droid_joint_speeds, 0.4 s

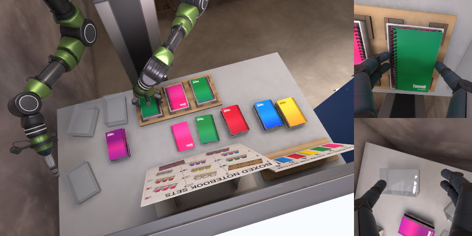R joints 32 -12 112 34 -55 111, 468 -421 160, 30 -29 -91, -91 -37 -19, 102, tips 0 -60 146, 12 59 147, -12 59 146. L joints -43 -18 104 32 -59 121, 274 -26 45, 4 0 -100, -2 -100 0, 83, tips 0 50 145, 12 -49 147, -12 -50 146. Torso joints 760. Base. Camera 755 26 881, -40 6 -91, 27 96 -6

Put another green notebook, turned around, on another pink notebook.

[0.00, 0.00, 0.00, 0.00, 0.00, 0.00, 0.19, 0.000, 0.000, 0.000, 0.000, 0.000, 0.000, 0.000, 0.000, 0.000, 0.00, 0.00, 0.00, 0.00, 0.00, 0.00, 0.34, 0.000, 0.006, 0.000, 0.000, -0.008, 0.000, 0.000, -0.005, -0.001, 0.000, 0.000, 0.000, 0.000]
